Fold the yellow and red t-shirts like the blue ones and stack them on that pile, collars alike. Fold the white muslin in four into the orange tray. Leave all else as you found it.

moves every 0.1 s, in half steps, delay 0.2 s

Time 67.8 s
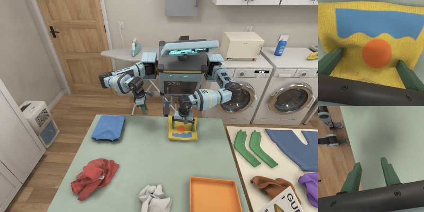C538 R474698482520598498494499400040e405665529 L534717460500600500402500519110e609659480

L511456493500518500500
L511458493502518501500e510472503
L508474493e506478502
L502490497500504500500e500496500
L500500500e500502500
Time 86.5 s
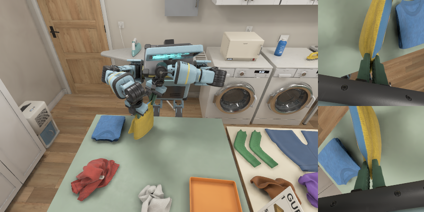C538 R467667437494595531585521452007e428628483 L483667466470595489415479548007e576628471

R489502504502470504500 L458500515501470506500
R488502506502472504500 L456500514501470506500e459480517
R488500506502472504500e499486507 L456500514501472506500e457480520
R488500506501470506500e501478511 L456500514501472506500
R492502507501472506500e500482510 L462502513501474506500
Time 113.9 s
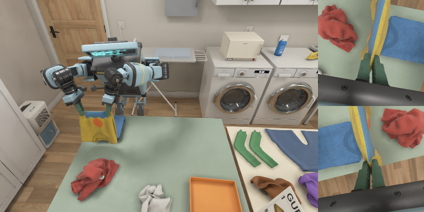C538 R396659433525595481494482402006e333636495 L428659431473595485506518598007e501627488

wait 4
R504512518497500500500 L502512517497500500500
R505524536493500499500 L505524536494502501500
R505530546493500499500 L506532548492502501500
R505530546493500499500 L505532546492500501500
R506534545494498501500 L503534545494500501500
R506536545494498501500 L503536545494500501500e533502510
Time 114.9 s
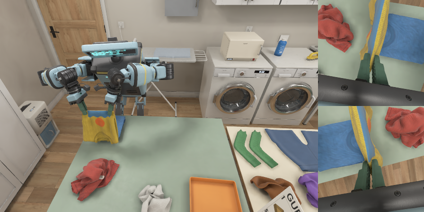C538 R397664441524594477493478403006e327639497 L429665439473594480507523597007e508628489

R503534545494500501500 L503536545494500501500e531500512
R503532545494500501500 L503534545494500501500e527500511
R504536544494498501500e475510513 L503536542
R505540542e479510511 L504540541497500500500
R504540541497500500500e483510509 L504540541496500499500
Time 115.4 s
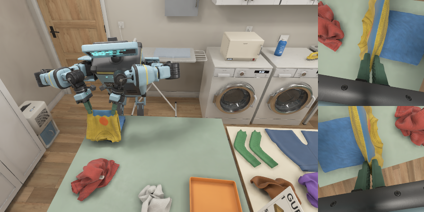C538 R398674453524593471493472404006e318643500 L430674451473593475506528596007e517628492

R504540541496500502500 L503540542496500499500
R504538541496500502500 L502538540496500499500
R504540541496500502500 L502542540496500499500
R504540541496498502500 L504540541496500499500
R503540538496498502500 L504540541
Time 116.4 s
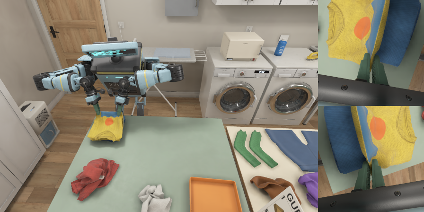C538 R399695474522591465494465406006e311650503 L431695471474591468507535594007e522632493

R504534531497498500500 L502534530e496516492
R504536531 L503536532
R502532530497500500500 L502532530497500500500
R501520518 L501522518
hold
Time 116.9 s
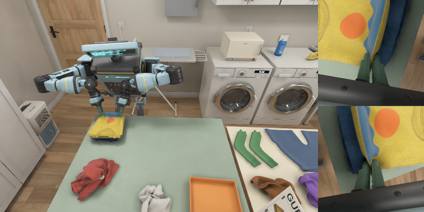C538 R400705482522590463494463407006e311654503 L432705480473590466507537593007e521635491

R500502503
hold
R500502500
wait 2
R499502502500500500510 L502502501500498500507
R500504503500500500522 L500504503500498500521
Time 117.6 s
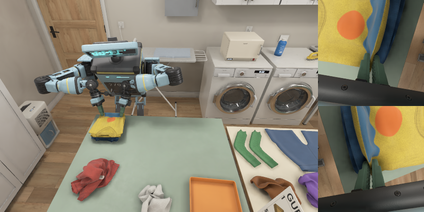C538 R400707483522590462494462408006e311656502 L432707481473590465507538592007e521637491

R500504503 L500504503500500500500
R500500503502500501514 L500500503500502500513
R501482508506500499500 L500482510504500501500
R497462513508500499500 L505462514508500499500
R477446500509500502500 L522444497510500497500
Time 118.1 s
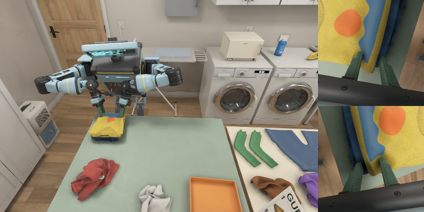C538 R400707484521590462494463407040e311656502 L432707482473590465506538592040e521637490

R457436484510502503500 L540436478511498496500
R447432474513502503500 L548434467512498494500
R448438475512502504500e469470534 L547438468511498493500e540482533
R467462484506500502500 L530462480e521486522
L511486493503500500500
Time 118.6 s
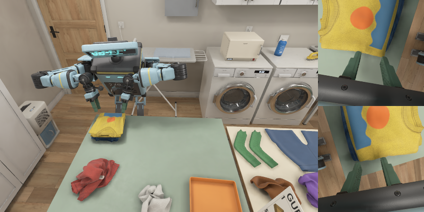C538 R392693483520593471493471404040e305649508 L439693480476593474506529596040e529632497

hold
hold
R500500500
L500500500
B501502500
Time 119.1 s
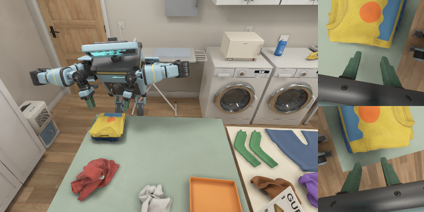C538 R388688481519594473494474404040e303647511 L443688477477594477507525596040e532630500

B506507500
B512514499
L504502495500500500500 B519521499
B524527498
B527531498
B528533498
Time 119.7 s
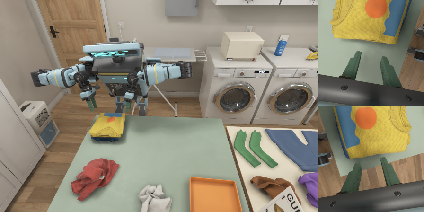C538 R393688476519594473494474404040e308647506 L448688473477594476507526596040e537630495

B529533498
B529532498
B526529499
B522525499
B516519499
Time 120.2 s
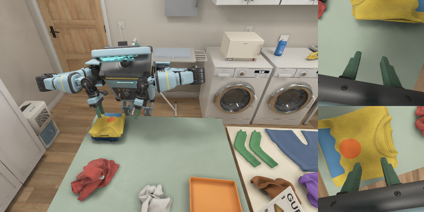C538 R409688460519594473493474404040e323647491 L463688456477594477508526596040e553630478

B510512499
hold
hold
hold
L499500502
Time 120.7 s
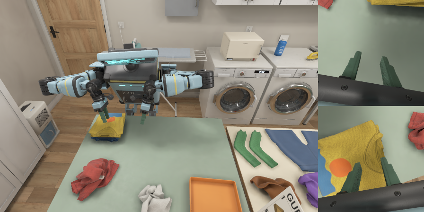C538 R417688451519594473493474404040e332647483 L472688447477594477508526596040e561630470

hold
hold
hold
hold
R492500481502514497500
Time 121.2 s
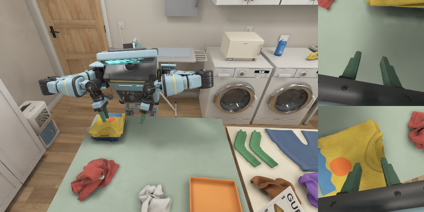C538 R416688452519594473493474404040e331647483 L471688448477594477508526596040e561630470

R481500463505528494500
R477502454505532494500
R477502454505534494500
R479500456505534494500
R477500454505534494500
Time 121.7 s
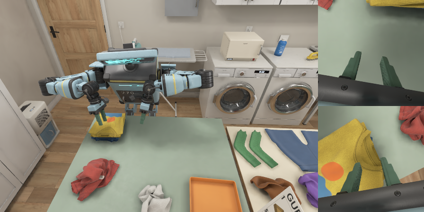C538 R413688444517595472473477406040e331648483 L471688448477594477508526596040e561630470

R477500454505534494500
R477500454505532494500e505494496
R479500456505532494500
R479500456505534494500
R479502456505534494500
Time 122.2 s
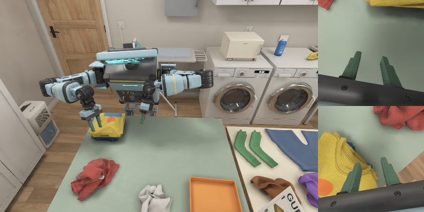C538 R407688432514595472444485418040e332648482 L471688448477594477508526596040e561630470

R477500454505532494500
R476500456505532494500
R479502456503534492500
R483508454502532491500
R485514451500530490500
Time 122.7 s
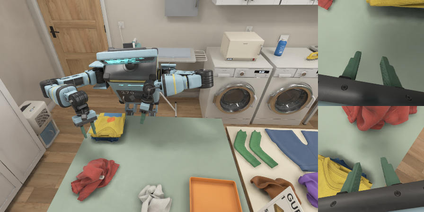C538 R401688420512596473421492439040e334649480 L471688448477594477508526596040e561630470

R485518448497530490500
R485518448497530490500e509506489
R485518451497530490500e510502490
R485516451497530490500
R486516449497530490500
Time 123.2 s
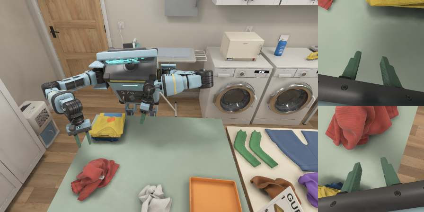C538 R397692406512594470407501464040e337651477 L471688448477595477508526596040e560630470

R486518449497530490500
R486518449497530490500
R485518451497528490500
R485518451497528490500
R487520452498528493500
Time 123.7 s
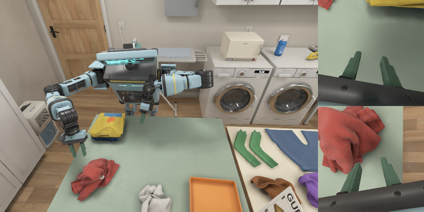C538 R394696393511593465401509491040e341654473 L471688448477594477508526596040e561630470

R492530461498518496500
R498540470
R500546474e517516491
R502544478
R500526487
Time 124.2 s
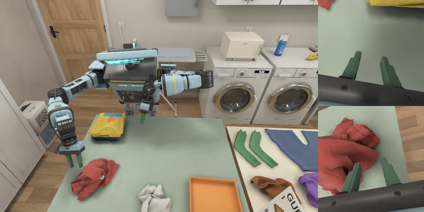C538 R392705382510592462401514507040e347659469 L471688448477594477508526596040e561630470

R500512497
hold
R500498500
R501502498
R502512497
R504524498
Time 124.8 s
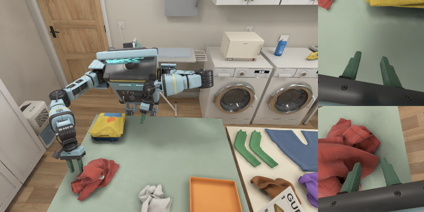C538 R392709380510592462401514507040e349661468 L471688448477594477508526596040e560630470

R505530496
R505530496
R505530496
R505528496
R502518497
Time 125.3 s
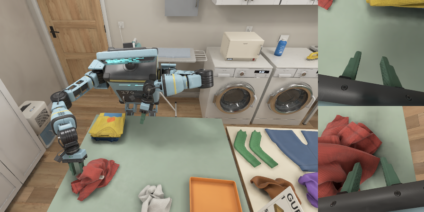C538 R393715379510592462401514507040e351664467 L471688448477594477508526596040e561630470

hold
hold
R504510498501500498493
R507510498501500498490
R510510497501500498490
R510510497500500500490
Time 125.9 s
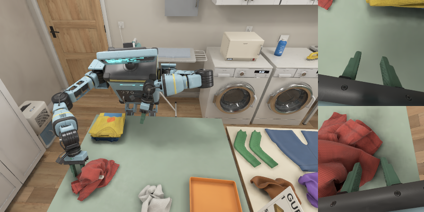C538 R393718378510592462401513507040e352665467 L471688448477594477508526596040e560630470

R511510499
R506510499500500500490
R507510498500498500490
R503510500502500501495
R506510499
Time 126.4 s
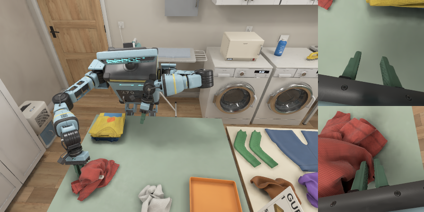C538 R396718378511592461401514507011e353666466 L471688448477594477508526596040e561630470

R506512499
R507512501
R507512501
R506512499502500501490
hold
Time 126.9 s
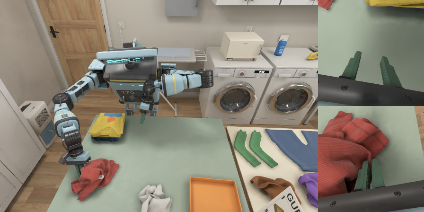C538 R397718378510592461401514507006e354666466 L471688448477594477508526596040e560630470

hold
hold
R508484503497500500500
R511456506493500499500e485474506
R511436506490500500500e482464507
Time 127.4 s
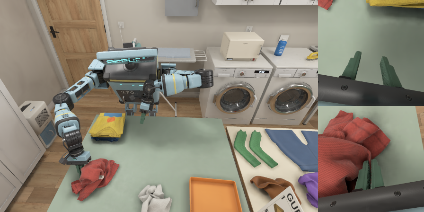C538 R397717378510592461401514507004e354666466 L471688448477594477508526596040e560630470

R508432509492500501500e487466507
R507434511492502501500e488472506
R508436506493502499500e492468507
R504466505497500500500
hold
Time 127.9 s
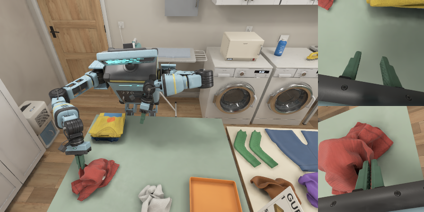C538 R400701380509588454401514507004e350658467 L471688448477595477508526596040e561630470

hold
hold
hold
hold
hold
hold
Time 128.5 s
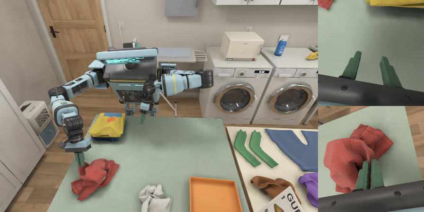C538 R400698380509588453401514507004e350656468 L471688448477594477508526596040e560630470

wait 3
R509464505493500502500 L508494499499500504500
R518426509488500503500 L518488499499502507504
R523406513488502503500 L524486501500502510500
R520410513489502504500 L522488502500502510500
R519412512488502506500e505456506 L521488499501502508500
R519414512488502503500e508452506 L521486499499502507504
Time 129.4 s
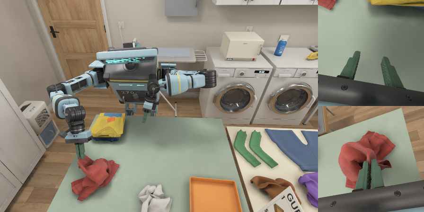C538 R404683383507584446401512507004e349650469 L475686448472593476507527596044e566632473

R521412512488500503500e509454507 L521486499498502509500
R521408512488500503500 L521484499500502510500
R520412513486502505500 L523486500501502508500
R519412512486502505500 L521486499501502508500
R520414510485496503500 L516484495500502510500
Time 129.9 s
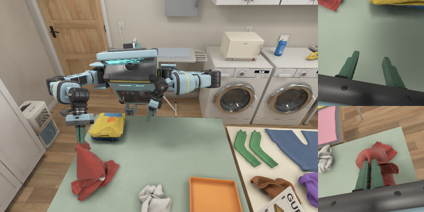C538 R409659386504577436401510507004e352639470 L481682448464590477507527596048e575636479

R520414510485490503500e505464514 L515480491499504514500
R520416513484486505500e503462515 L513478490499504514500
R520416513482486504500e501468516 L513476490499504514500
R520418513482486504500 L513478490499504514500
R520418510484486505500 L513478490499504514500
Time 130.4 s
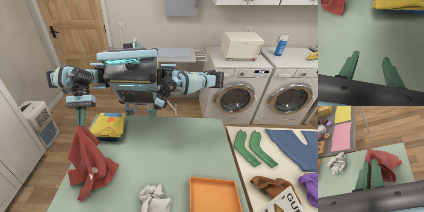C538 R414636389506567426400507498004e354629473 L485677446453585478507529596048e582641486

R520416510484486505500 L513478490500504513500
R519414512482488504500 L513478490500504513500
R519416512482488504500e509470515 L513478490499504514500
R520416513483486502500e512468514 L511476489499504514500
R524418518484484501500 L511474489499504514500
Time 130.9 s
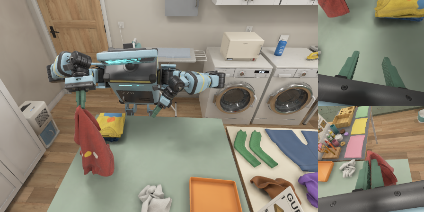C538 R419614393513555417401502486004e356622476 L488670443442578479507530595048e586645491

R523418523484484498500 L507472488499504514500
R523418526485482496500e511494499 L504472488499504514500
R525420527486482495500 L504472488497504513500
R526422525486482495500 L504472488497506513500
R525418527485482496500 L504472488500506513500
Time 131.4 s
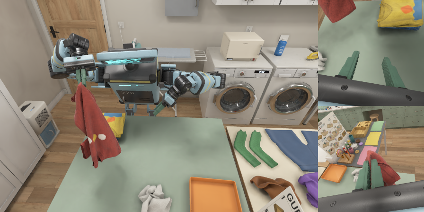C538 R426592399527543414404501471004e359616478 L491663440431569481506532594048e588647495

R525418527485482496500e523484500 L504472488500504513500
R524424524488484496500e527488498 L504472488499504512500
R515454514492490497500 L503482492498502509500
hold
L500500500
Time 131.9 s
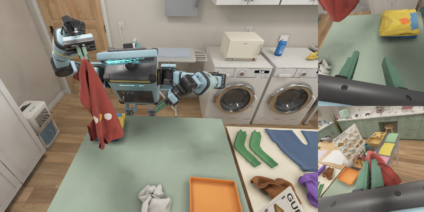C538 R432571406541532415410500456004e365612479 L492656437422561483507534594048e589648495

hold
R500500500
hold
hold
B500503500
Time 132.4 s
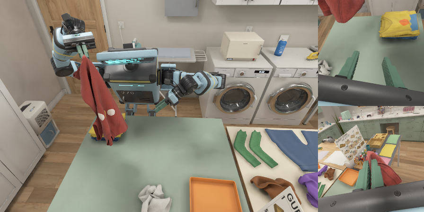C538 R432570406542531415410500456004e365612479 L492655437422560483506534594048e589649495

B500509500
B500515500
B500521500
B500525500
B500529499
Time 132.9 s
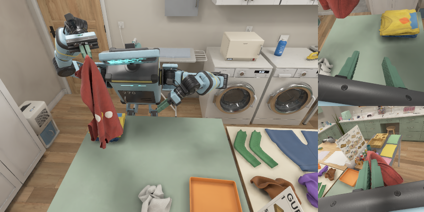C538 R436570406542531415410500456004e369612479 L496655437422560483506534594048e592649495

B500532499
B500534499
B500536500
B500536500
B500536500
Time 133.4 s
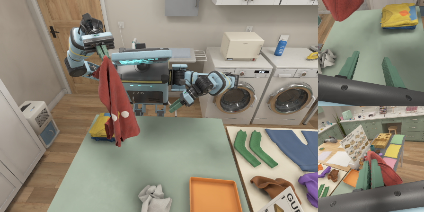C538 R453570404542531414410500456004e384612478 L513655435422560483506534594048e608649494

B500535499
B500533499
B500529500
B500525500
B500521500
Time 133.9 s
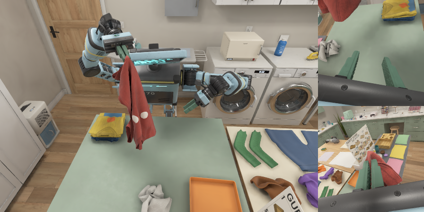C538 R472570403541531414410500456004e403612476 L532655434422560483506534594048e627649492

B500517499
B500511500
B500505500
hold
hold
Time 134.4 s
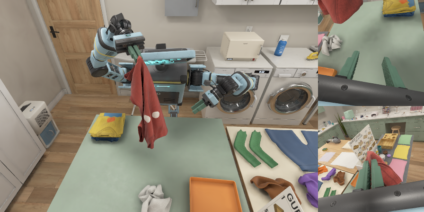C538 R481570402541531414410500457004e414612476 L541655433422560483506534594048e637649491

hold
hold
hold
hold
hold
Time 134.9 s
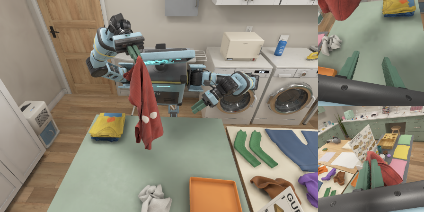C538 R480570402541531414410500457004e414612476 L540655433422560483506534594048e638649491

hold
hold
hold
hold
hold
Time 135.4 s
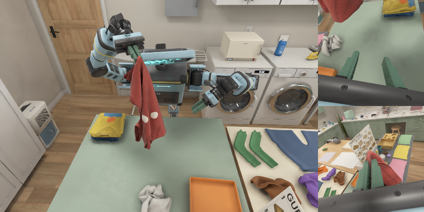C538 R480570402541531414410500457004e414612476 L540655433422560483507534594048e638649491

hold
hold
hold
hold
hold
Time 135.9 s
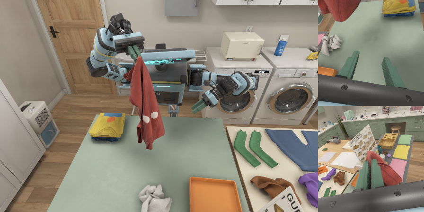C538 R480570402541531414410500457004e414612476 L540655433422560483507534594048e638649491

hold
hold
hold
hold
hold
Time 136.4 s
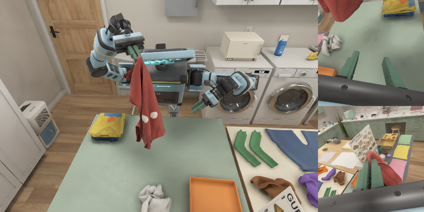C538 R480570402541531414410500457004e414612476 L540655433422560483507534594048e638649491

hold
hold
hold
hold
hold
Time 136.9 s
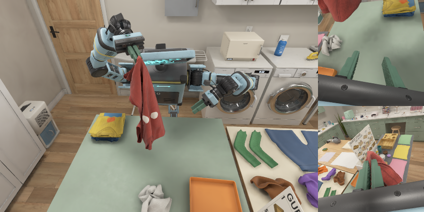C538 R480570402541531414410500457004e414612476 L540655433422560483507534594048e638649491

hold
hold
hold
hold
hold
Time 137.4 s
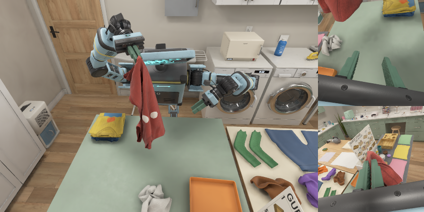C538 R480570402541531414410500457004e414612476 L540655433422560483507534594048e638649491

hold
hold
hold
hold
hold
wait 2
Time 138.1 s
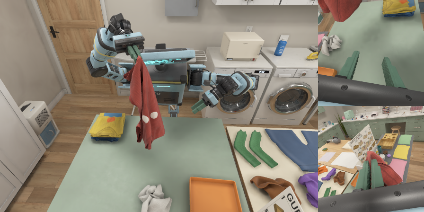C538 R480570402541531414410500457004e414612476 L540655433422560483507534594048e638649491

R498510499500502500500 L484496498504492508504
R496520495502504501500 L470492497508484516506
R495524494502504501500 L462492496508480519500
R496522495502504501500 L464490495508480519500
R496522495502504501500 L462490496508480519500
R496522495502506501500 L464490495508480519504
